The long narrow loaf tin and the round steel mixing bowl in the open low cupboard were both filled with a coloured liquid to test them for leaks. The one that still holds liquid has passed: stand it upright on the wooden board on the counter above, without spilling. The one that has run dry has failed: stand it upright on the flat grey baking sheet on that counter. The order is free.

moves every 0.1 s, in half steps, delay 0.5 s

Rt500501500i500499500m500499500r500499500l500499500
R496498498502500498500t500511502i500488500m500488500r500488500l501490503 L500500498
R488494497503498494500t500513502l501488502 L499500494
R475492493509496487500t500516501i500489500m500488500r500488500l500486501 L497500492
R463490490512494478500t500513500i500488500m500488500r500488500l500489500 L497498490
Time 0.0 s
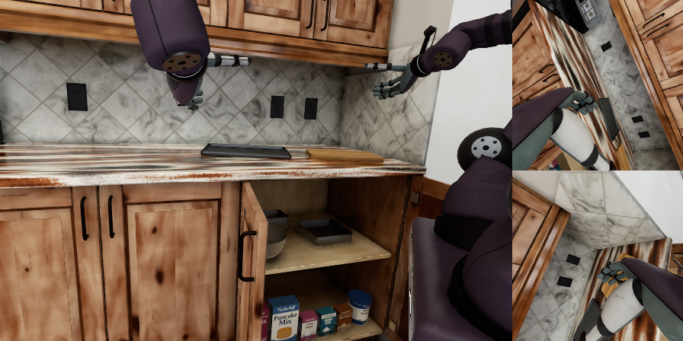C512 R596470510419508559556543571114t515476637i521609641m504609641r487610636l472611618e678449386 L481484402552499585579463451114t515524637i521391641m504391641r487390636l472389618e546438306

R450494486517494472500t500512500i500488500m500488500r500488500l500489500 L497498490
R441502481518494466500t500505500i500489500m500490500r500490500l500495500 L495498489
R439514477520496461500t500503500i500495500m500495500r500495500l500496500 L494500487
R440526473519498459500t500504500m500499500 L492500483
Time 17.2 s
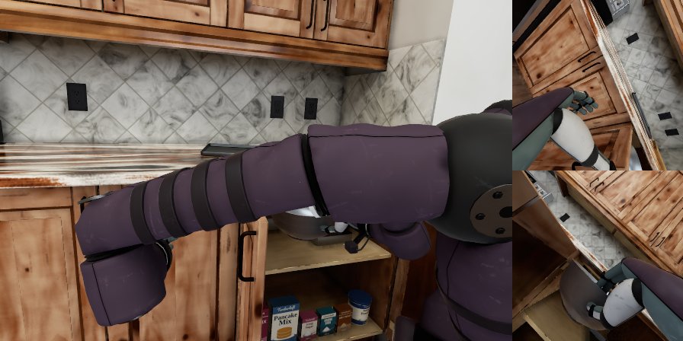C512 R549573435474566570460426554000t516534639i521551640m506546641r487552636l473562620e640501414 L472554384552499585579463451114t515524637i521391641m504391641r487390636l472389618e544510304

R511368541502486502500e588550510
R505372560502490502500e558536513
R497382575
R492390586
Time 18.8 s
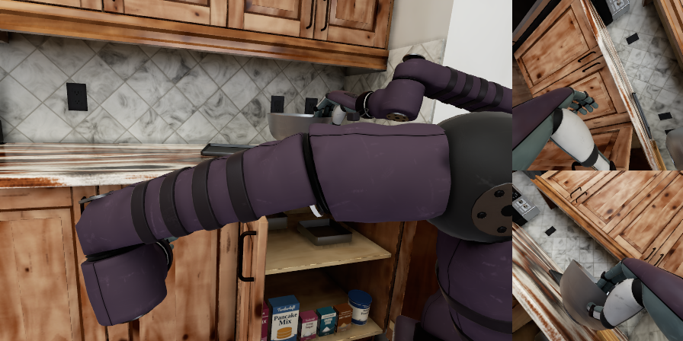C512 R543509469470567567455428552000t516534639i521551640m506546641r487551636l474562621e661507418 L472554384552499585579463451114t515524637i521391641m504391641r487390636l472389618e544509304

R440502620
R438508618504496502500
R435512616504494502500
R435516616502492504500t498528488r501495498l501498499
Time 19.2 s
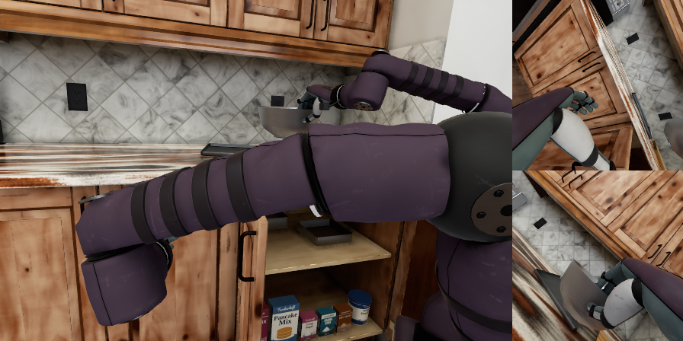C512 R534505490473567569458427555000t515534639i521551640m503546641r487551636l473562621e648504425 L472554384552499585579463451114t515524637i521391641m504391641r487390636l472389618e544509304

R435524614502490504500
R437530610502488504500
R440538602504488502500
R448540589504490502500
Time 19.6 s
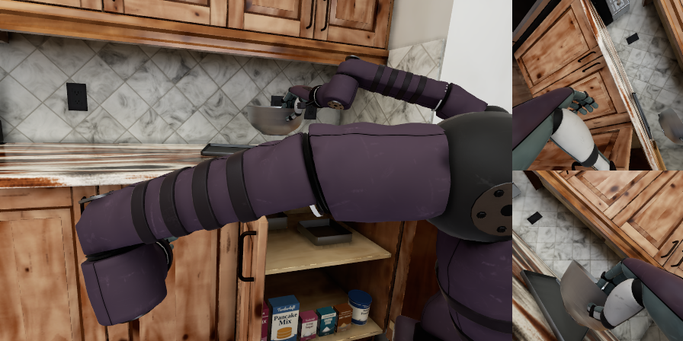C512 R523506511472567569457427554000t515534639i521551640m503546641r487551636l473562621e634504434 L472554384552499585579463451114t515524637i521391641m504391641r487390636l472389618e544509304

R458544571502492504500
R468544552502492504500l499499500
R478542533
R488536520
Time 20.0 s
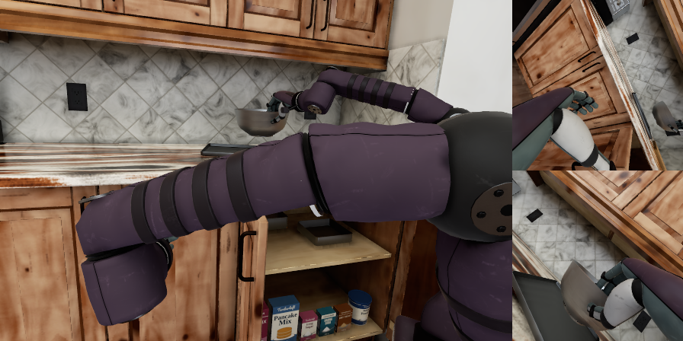C512 R511511531469567567455427552000t515534639i521551640m503546640r488551636l473561620e621507443 L472554384552499585579463451114t515524637i521391641m504391641r487390636l472389618e544509304

R495526509
hold
R500502498
hold
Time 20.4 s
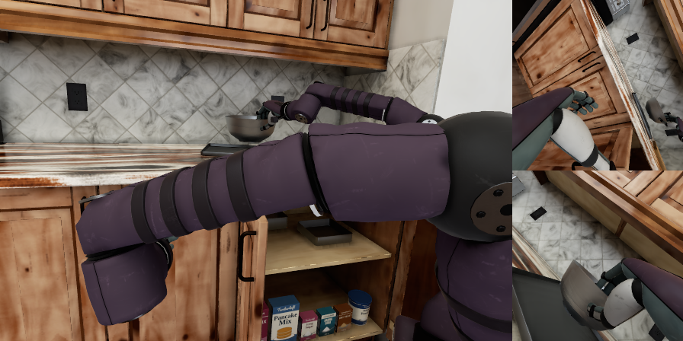C512 R504519543466567566453427550000t515534639i521551640m503546640r488551636l473561620e615511449 L472554384552499585579463451114t515524637i521391641m504391641r487390636l472389618e544509304

hold
hold
R502496500
R502502500
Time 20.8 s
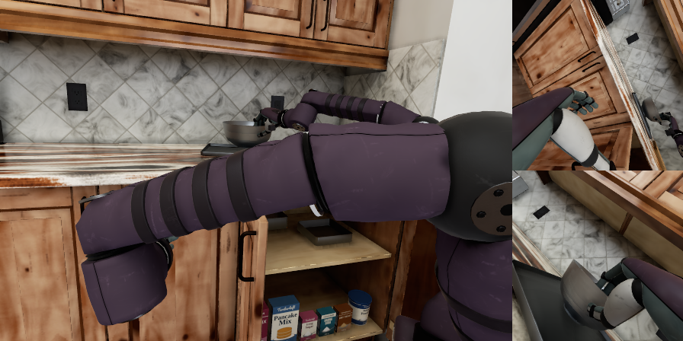C512 R502525546464567565452427549000t515534639i521551640m503546640r488551636l472561621e613512450 L472554384552499585579463451114t515524637i521391641m504391641r487390636l472389618e544509304

R502506500
R502510500
R502508498
R502510498
R502510498
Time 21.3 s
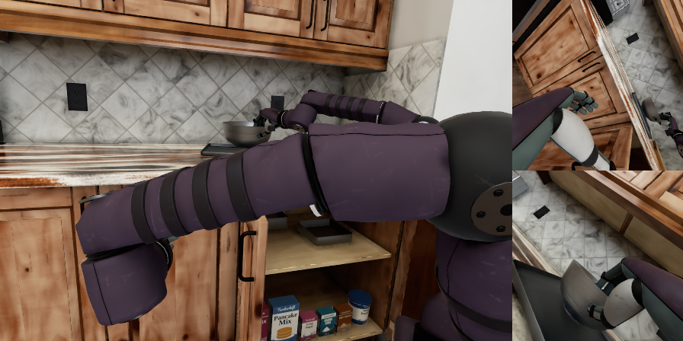C512 R502525545464567565452427549000t515534639i521551640m503546640r488551636l472561621e613512450 L472554384552499585579463451114t515524637i521391641m504391641r487390636l472389618e544509304

R502510500
R502508500
R502508500
R502510498
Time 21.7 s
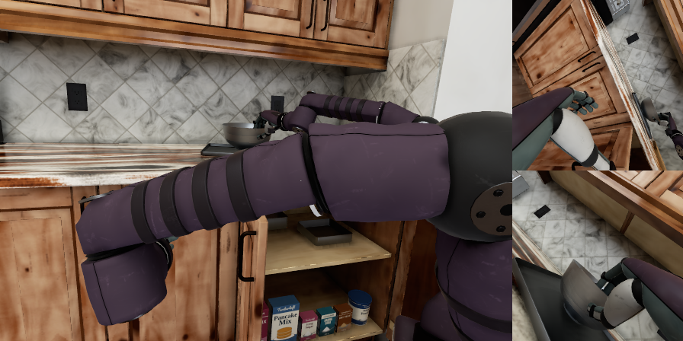C512 R502527545464567565452427549000t515534639i521551640m503546640r488551636l472561621e613512450 L472554384552499585579463451114t515524637i521391641m504391641r487390636l472389618e544509304

R502510500
R502496498
hold
R500490500
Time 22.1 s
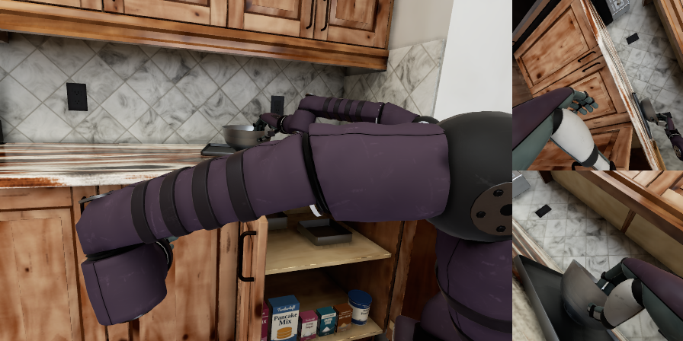C512 R502529546464567565452427549000t515534639i521551640m503546640r488551636l472561621e613512450 L472554384552499585579463451114t515524637i521391641m504391641r487390636l472389618e544509304

hold
R502494500
hold
hold
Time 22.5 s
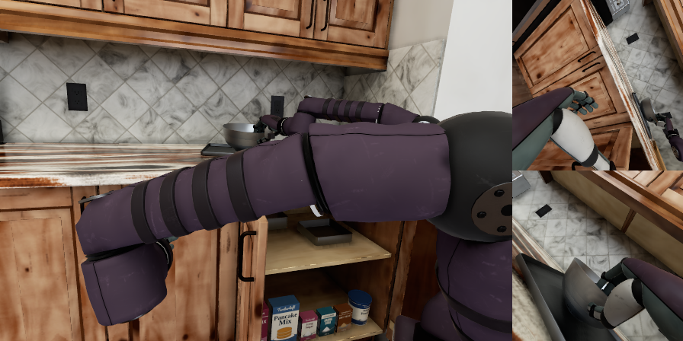C512 R502531545464566566452427548000t515535639i521551640m503546640r488550636l472560620e613512450 L472554384552499585579463451114t515524637i521391641m504391641r487390636l472389618e544509304

hold
Re491496491
Re486494484
Re483492480
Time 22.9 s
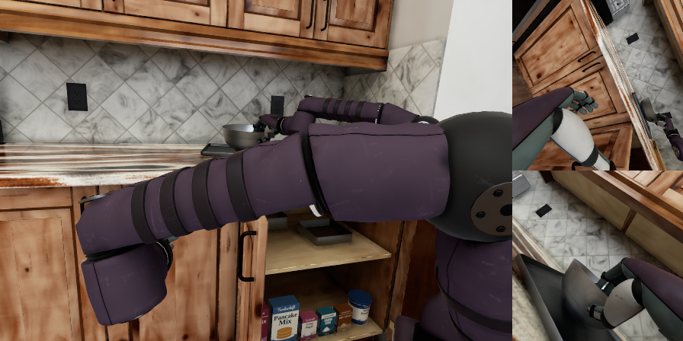C512 R502530545464567565452427549000t515535639i521551640m503546640r488550636l472561620e613512450 L472554384552499585579463451114t515524637i521391641m504391641r487390636l472389618e544509304

Re484492482
Re486494484
Re484494484
Rt498527489r501496499l500498500e484494482
Re482494482
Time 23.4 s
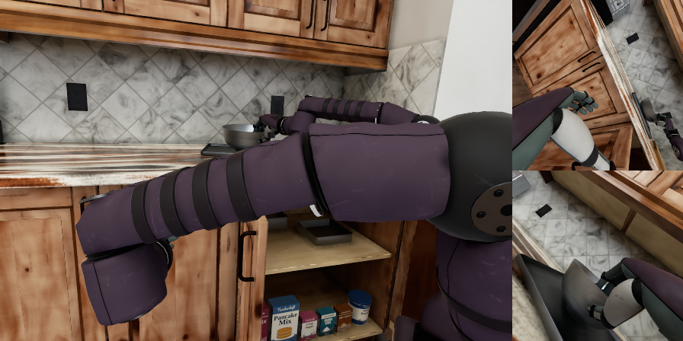C512 R502530545464567565452427549000t515535639i521551640m503546640r488550636l472561620e612511448 L472554384552499585579463451114t515524637i521391641m504391641r487390636l472389618e544509304

Re482494482
Re482496482
R502496500500500500500t498520493i499488495m501491495r500497498e484496484
Rt499507498i500496498m500497498r500499500l500499500e489498489
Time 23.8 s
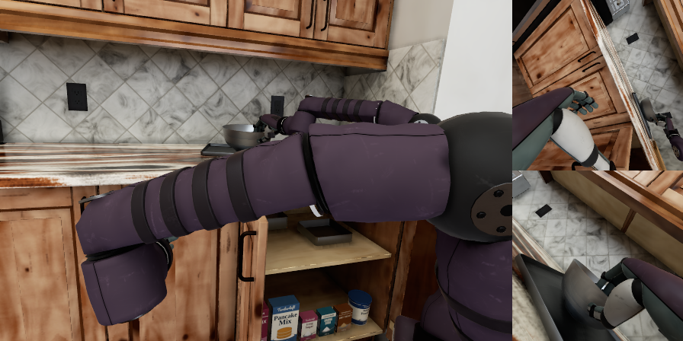C512 R502530545464567565452427549000t515535639i521551640m503546640r488550636l472560621e609510445 L472554384552499585579463451114t515524637i521391641m504391641r487390636l472389618e544509304

Rt500499500i500501500m500501500r500501500l500501500
Rt500497500i500503500m500503500r500504500l500504500
R500498500t500495500i500505500m500505500r500505500l500506500
Rt500483500i500514499m500516500r501510499l500514500
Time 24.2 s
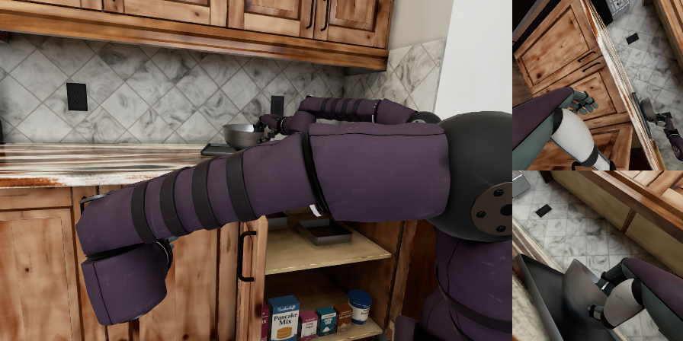C512 R502530545464567565452427549000t515535639i521551640m503546640r488550636l472560621e607509442 L472554384552499585579463451114t515524637i521391641m504391641r487390636l472389618e544509304

Rt500473500i500524499m501529499r500523500l500522500
Rt500476500i500523500m501522500
Rm501516500l500511499
Ri500504500m500508500r500509500l500502500
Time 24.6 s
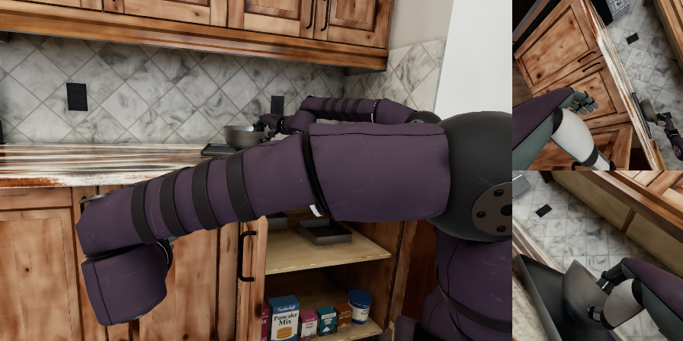C512 R502530546464567565452427549006t515531639i521556641m503550641r488554636l472564621e607508441 L472554384552499585579463451114t515524637i521391641m504391641r487390636l472389618e544509304

hold
Rm500501500
Rl500499500
R502496498
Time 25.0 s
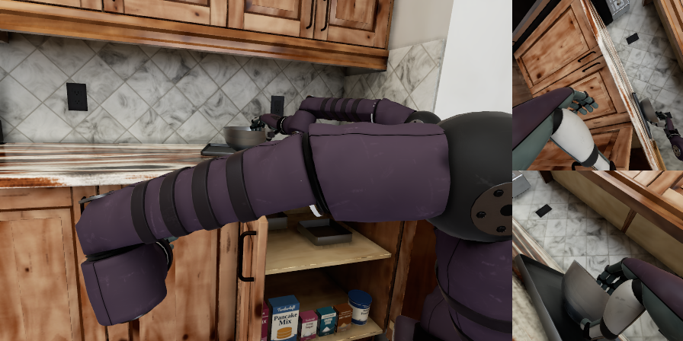C512 R502530546464567565452427549061t515503639i521581640m504577641r488576636l472586621e606509441 L472554384552499585579463451114t515524637i521391641m504391641r487390636l472389618e544509304

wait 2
R502494500
R504484498500498500500
R507470495
R516452482502494502500
